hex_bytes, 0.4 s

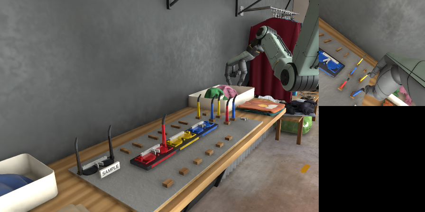R 373 215 1190, -4 100 3, -76 -5 64, 14, tips 19 33 148, 20 80 151, 8 52 90, -13 49 79. Base. Camera 436, -1 26 97, 100 5 0

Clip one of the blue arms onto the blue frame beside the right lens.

7507A49DE7E07ED948DF7800800800800800800800800800800800800800800800
